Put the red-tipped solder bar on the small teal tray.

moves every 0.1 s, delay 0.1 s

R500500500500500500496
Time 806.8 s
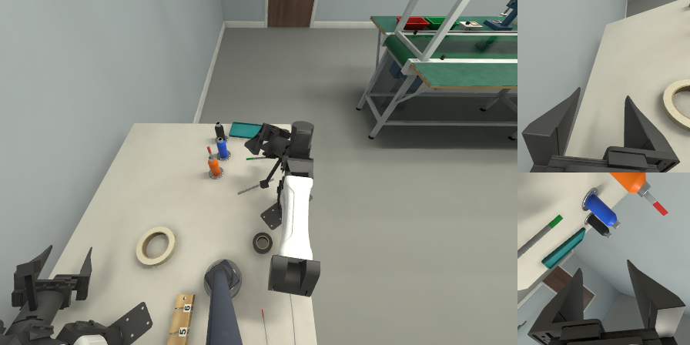C556 R491629366436527572431438462075 L379629279471543585587548505075

R496499500499498497500
R490498499499495493494
R484497497499492489500
R481495494500491486496
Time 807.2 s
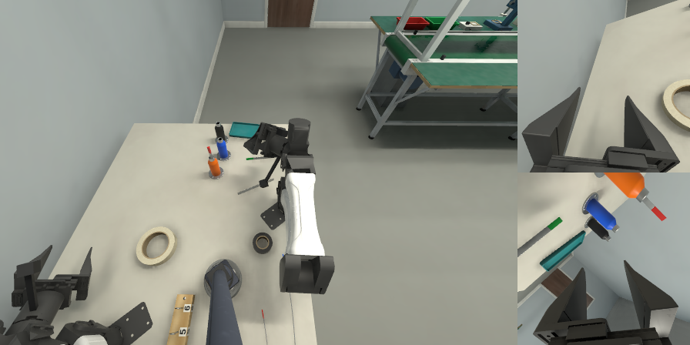C556 R489629366434532568429442459065 L379629279471543585587548505075

R481494493501491484500
R480494492503490483495
R479495492504491484500
R478495490505491484496
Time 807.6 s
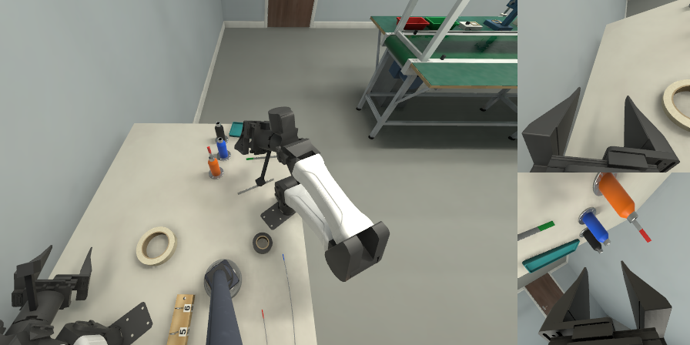C556 R481627362433545559426458447056 L379629279471543585587548505075

R478494489506490485500
R478494488508490485495
R477494487510491486500
R476494486511490487500
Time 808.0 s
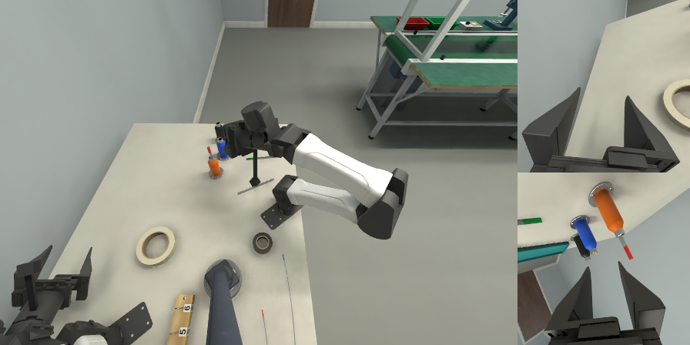C556 R472626357435554554428479434047 L379629279471543585587548505075

R478494487511491489500
R481494489509493491500
R485495492507495494500
R492497497503498498497
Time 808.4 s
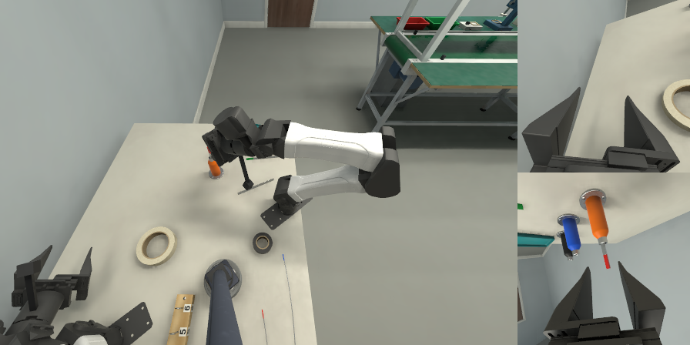C556 R463624352437556553435499424047 L379629279471543585587548505075

R498498499501499500497
hold
hold
hold
R494504507501500500496
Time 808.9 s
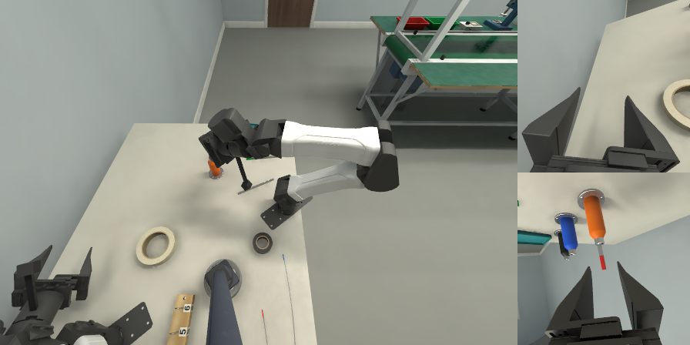C556 R463624351437556553436500423044 L379629279471543585587548505075

R489510513501500500493
R487514515
R489514513501500499497
R490513511
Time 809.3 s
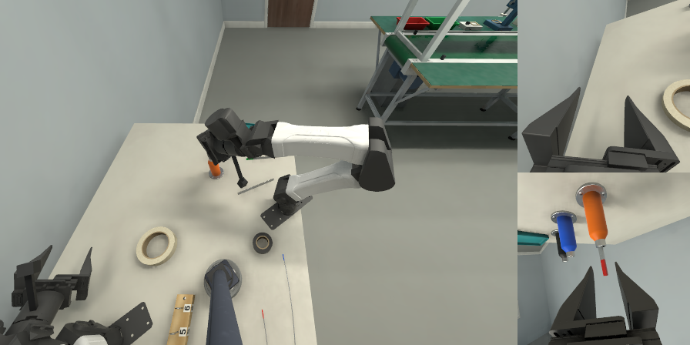C556 R459627356437555554435500424034 L379629279471543585587548505075

R491512510
R494510508
R495508507501499499500
hold
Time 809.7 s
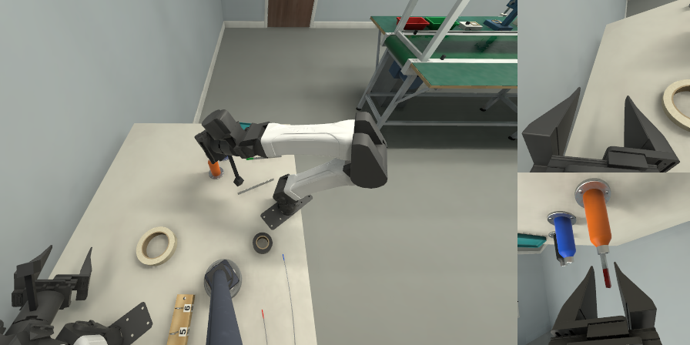C556 R456631360437555555435502424034 L379629279471543585587548505075

R499503501500500500497
R500502500500500500497
R500502500500500500469
hold
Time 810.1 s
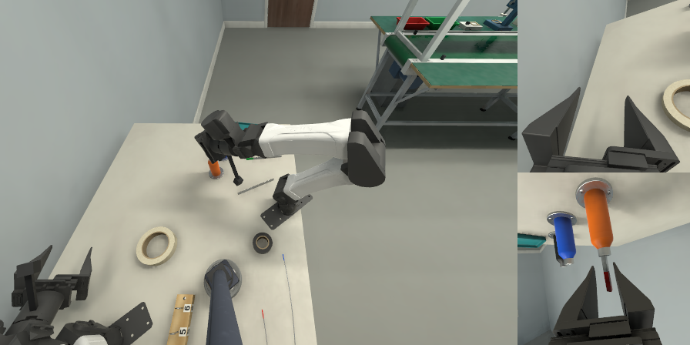C556 R455632360437555555435503424020 L379629279471543585587548505075

hold
hold
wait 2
R502495501
R502487502
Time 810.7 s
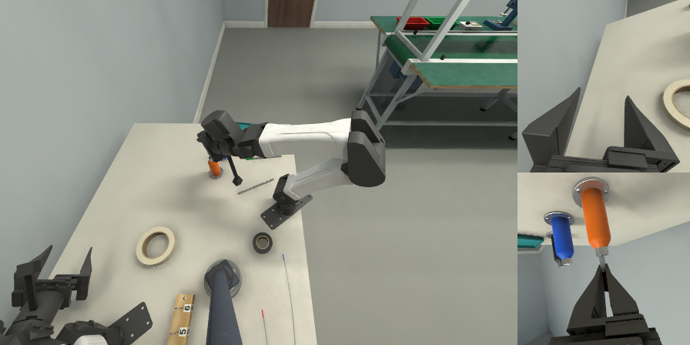C556 R455631360437555554436502423007 L379629279471543585587548505075

R501476502
R500470502
R500466502
R500465501
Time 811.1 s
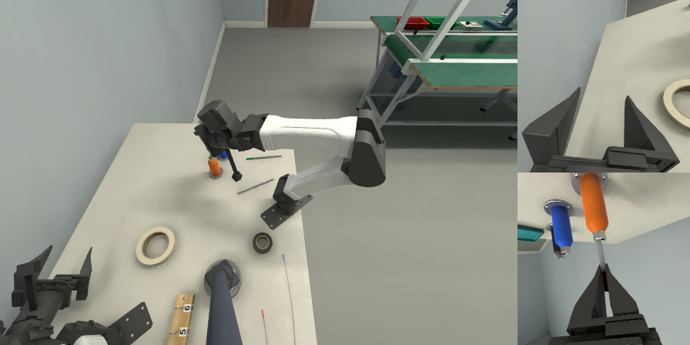C556 R455622360437556554436502423007 L379629279471543585587548505075

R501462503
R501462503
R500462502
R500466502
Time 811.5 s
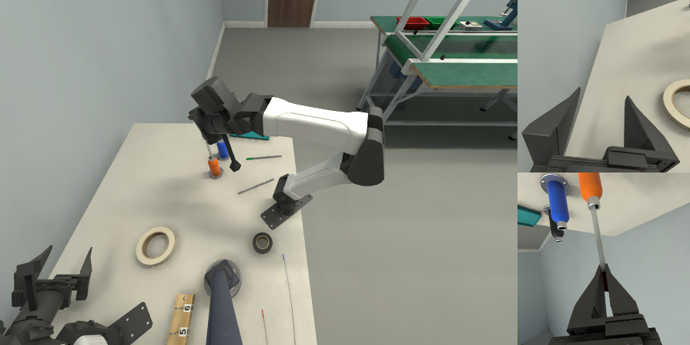C556 R455610360437556554436502423007 L379629279471543585587548505075

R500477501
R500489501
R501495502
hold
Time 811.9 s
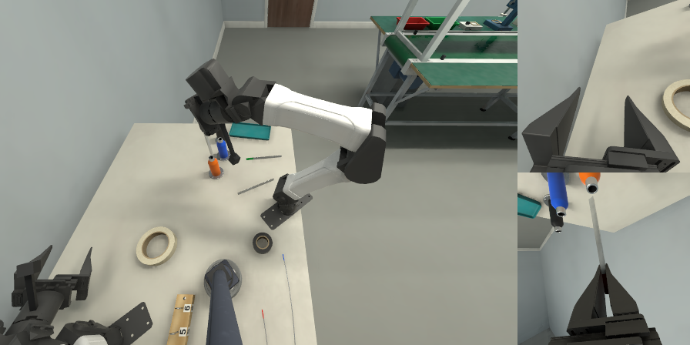C556 R455603360438556554435502424007 L379629279471543585587548505075

R499495501500501501500
R500495503497504503500
R501494504493509505500
R503495506490512506500
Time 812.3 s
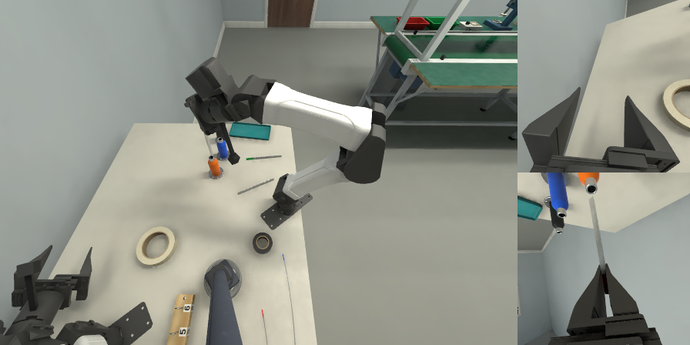C556 R456603361440558555431497427007 L379629279471543585587548505075

R504495507488514507500
R506496509487515507500
R506497510487515507500
R507499511487514508500
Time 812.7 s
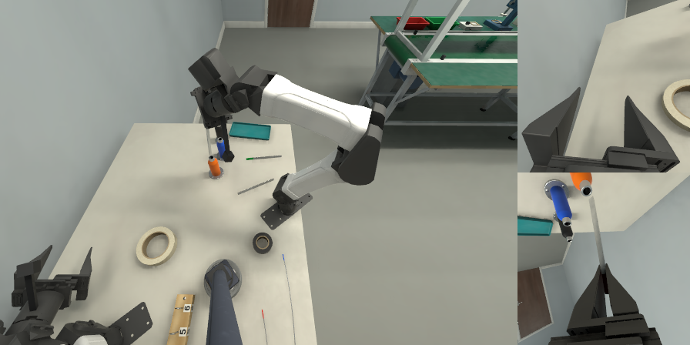C556 R458602363445562556421482442007 L379629279471543585587548505075

R508499511488514508500
R509499513488515508500
R508500514487515507500
R510501516487515507500
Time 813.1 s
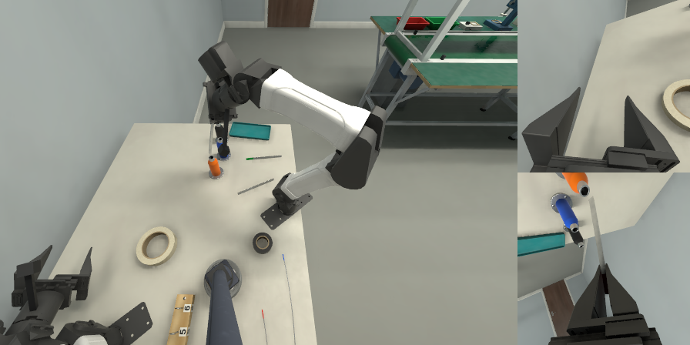C556 R462603368451567555413467463007 L379629279471543585587548505075

R511502517487514507500
R512502518487514508500
R512503518487515508500
R513504518488515508500
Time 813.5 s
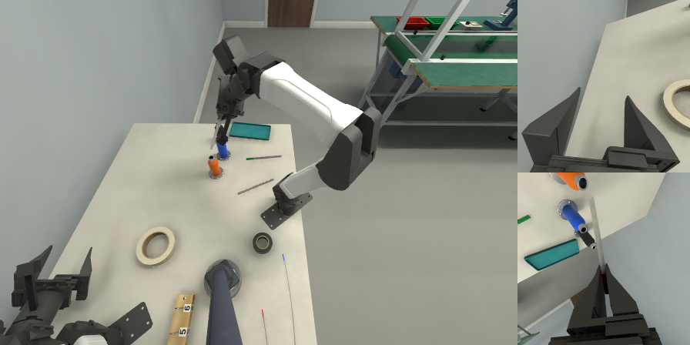C556 R466606374456573552412455488007 L379629279471543585587548505075

R514505519488515507500
R514506520487514507500
R514508520487514507500
R514508520487515508500
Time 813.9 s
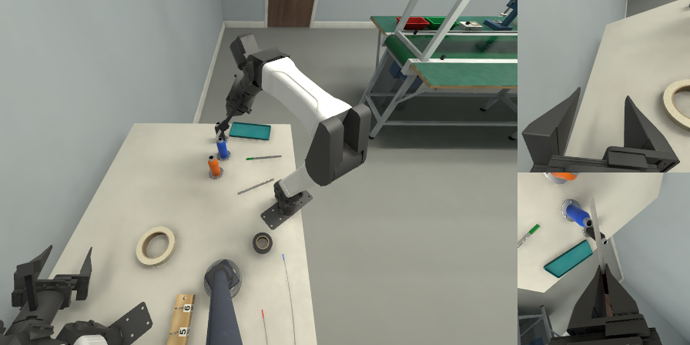C556 R472609382459579547416448515007 L379629279471543585587548505075

R514507520487515508500
R514507520487514507500
R514508520488514507500
R513509520488514507500
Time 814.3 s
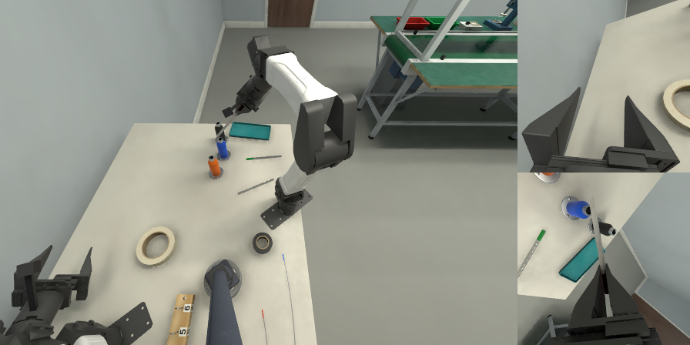C556 R478613389461583540426446541007 L379629279471543585587548505075

R513510520487515507500
R513512520487515507500
R514513519487515508500
R513513518488514507500
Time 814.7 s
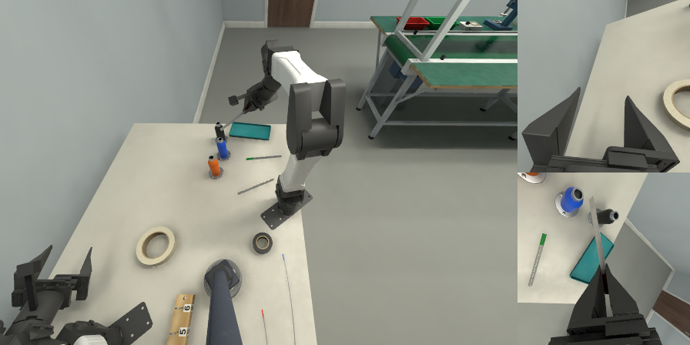C556 R484618397462586533441450564007 L379629279471543585587548505075

R512514518487514507500
R511514518487515507500
R511515518487515507500
R511515516488515507500
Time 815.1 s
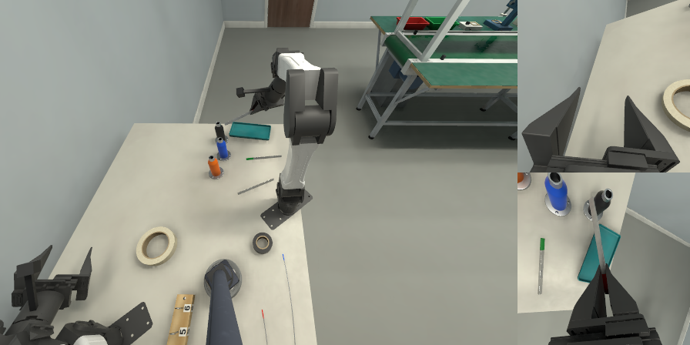C556 R490625404460588524462460584007 L379629279471543585587548505075

R510516515487515508500
R509516514487515508500
R508516513487514507500
R507516511488514507500
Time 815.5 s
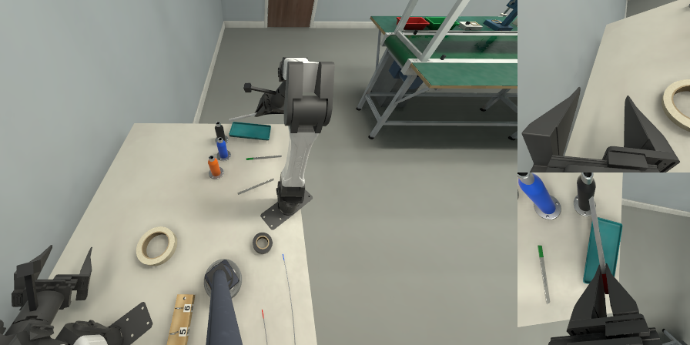C556 R494633409456589516483474595007 L379629279471543585587548505075

R506517511488515507500
R505517510488515507500
R503519509487515507500
R502518506488513507500
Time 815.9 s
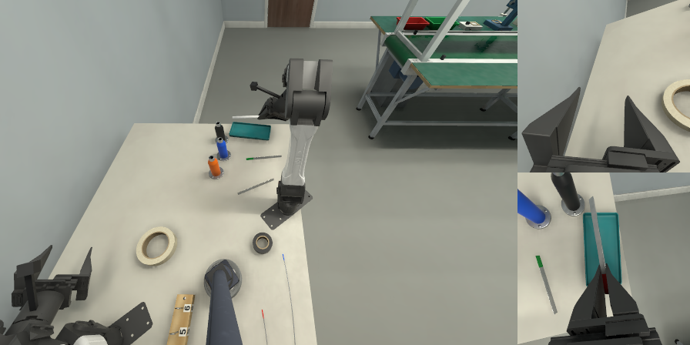C556 R496639413453587512502488599007 L379629279471543585587548505075

R501516503490511506500
R500509502494507504500
R499503501
hold
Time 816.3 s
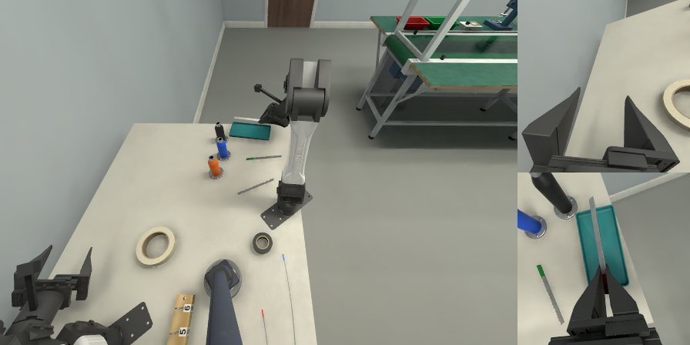C556 R496644414449586507515500599007 L379629279471543585587548505075

hold
R498511500
R497521499499500501500
R497525498
R496522499499499501500
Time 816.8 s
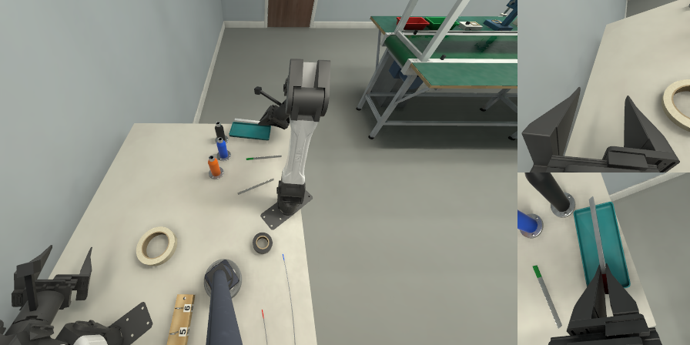C556 R496648413449586507515500599007 L379629279471543585587548505075

R495519499
R496516500
R497513499500499500500
R498511500
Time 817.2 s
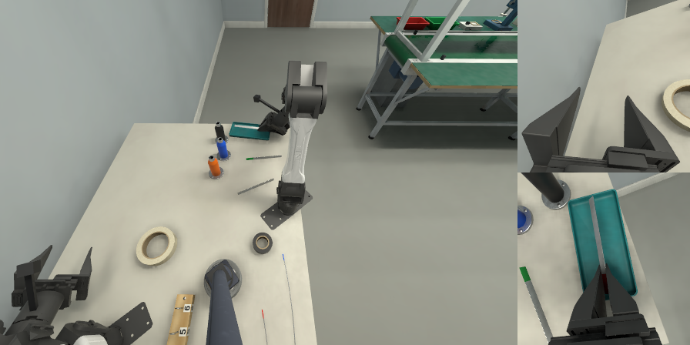C556 R495656413449586506514501599007 L379629279471543585587548505075

R498507500
R498503500
hold
hold
R500500500500500500500
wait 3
R499500500500500500513
hold
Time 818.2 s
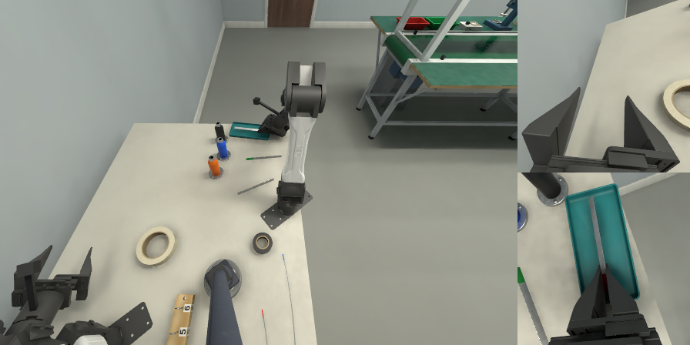C556 R495658413450586506513501599007 L379629279471543585587548505075

hold
hold
R500498499500500500503
R500494499
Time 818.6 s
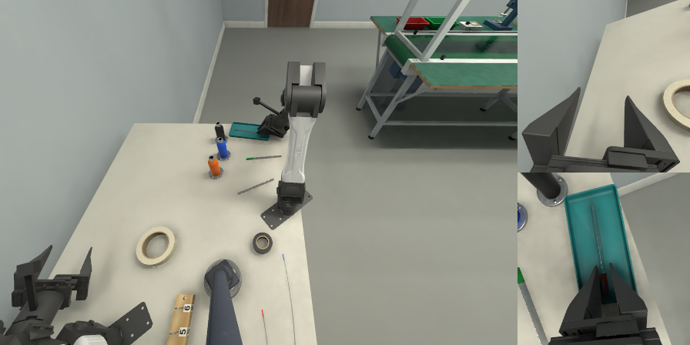C556 R495658413449586506513501599020 L379629279471543585587548505075

R500487498499499501507
R502477499
R505468500501500500511
R509462500
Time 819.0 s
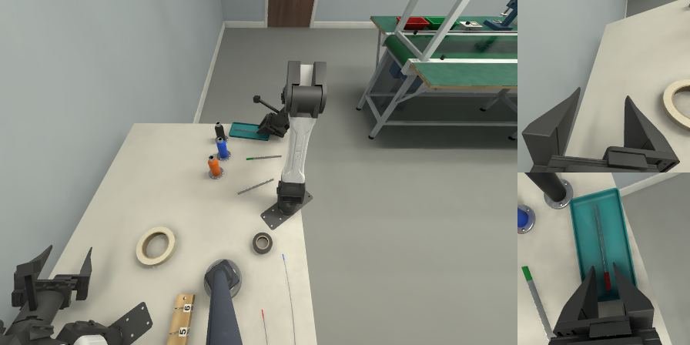C556 R495654412449586504513503599030 L379629279471543585587548505075

R511462500501500500509
R511466500
R509473499
R505483499
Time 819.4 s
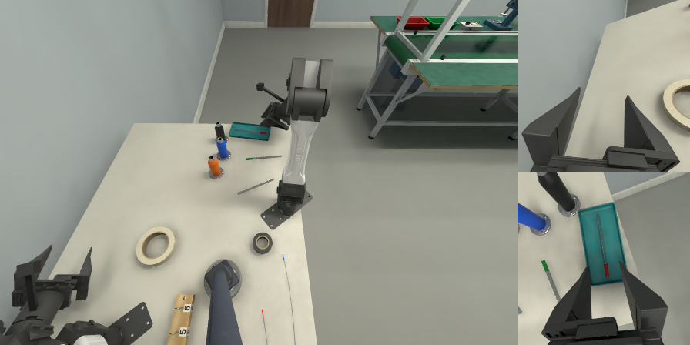C556 R499641412449586505513502599050 L379629279471543585587548505075

hold
hold
hold
hold
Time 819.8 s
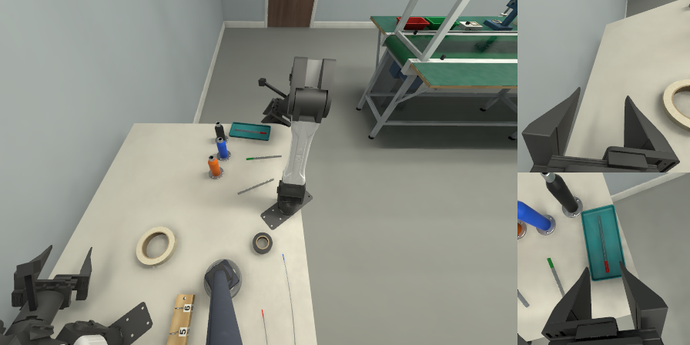C556 R500637412449586504513503599050 L379629279471543585587548505075

hold
hold
hold
hold
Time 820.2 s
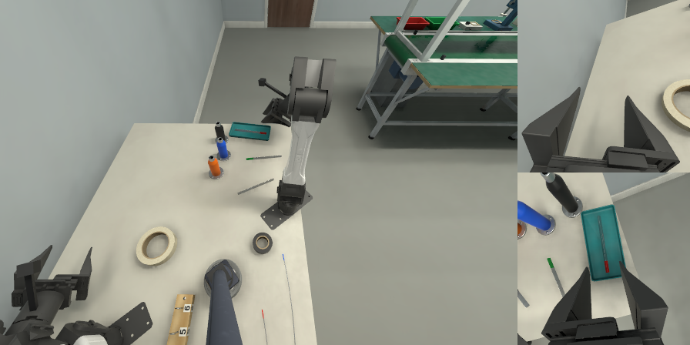C556 R500637412449586504513503599050 L379629279471543585587548505075

hold
hold
hold
hold
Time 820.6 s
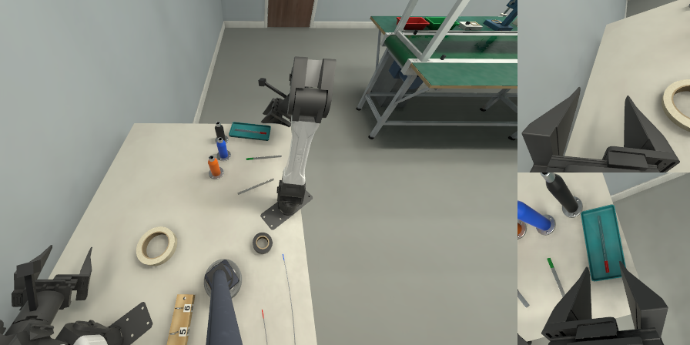C556 R500637412449586504513503599050 L379629279471543585587548505075

done
